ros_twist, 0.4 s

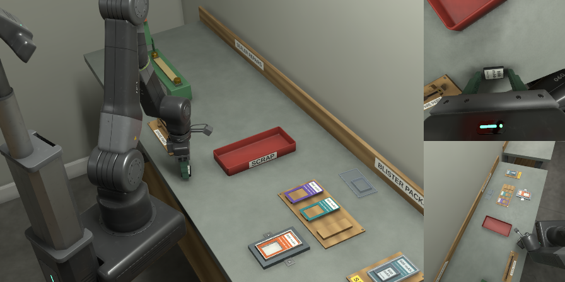R 323 25 20, 0 0 -100, -71 -70 1, 61. Camera -611 -1081 1202, 55 58 -60, 67 -74 -9

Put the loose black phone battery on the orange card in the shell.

twist: {linear: {x: -0.001, y: -0.001, z: 0.001}, angular: {x: 0.01, y: -0.01, z: 0.00}}
gripper: {position: 0.043}
